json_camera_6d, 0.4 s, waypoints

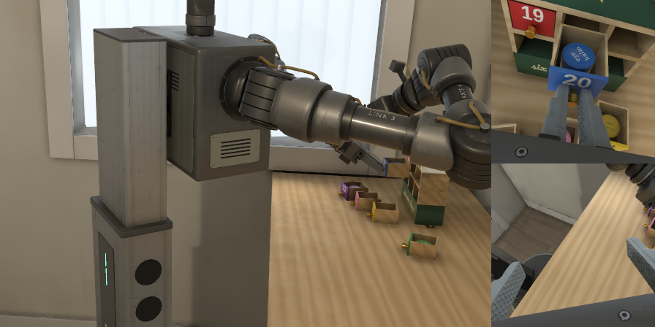R 277 -87 1417, -51 37 78, 79 -16 59, 110. L 382 10 1765, 81 57 15, -5 32 -95, 12. Base. Camera 693, 4 -95 -32
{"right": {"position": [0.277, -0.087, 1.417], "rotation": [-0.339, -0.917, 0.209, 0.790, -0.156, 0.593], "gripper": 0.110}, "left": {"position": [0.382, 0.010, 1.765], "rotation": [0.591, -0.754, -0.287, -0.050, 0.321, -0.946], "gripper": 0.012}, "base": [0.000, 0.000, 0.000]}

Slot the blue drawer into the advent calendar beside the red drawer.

{"right": {"position": [0.277, -0.087, 1.417], "rotation": [-0.339, -0.917, 0.209, 0.790, -0.156, 0.593], "gripper": 0.110}, "left": {"position": [0.410, 0.011, 1.764], "rotation": [0.606, -0.741, -0.290, -0.068, 0.315, -0.947], "gripper": 0.000}, "base": [0.000, 0.000, 0.000]}
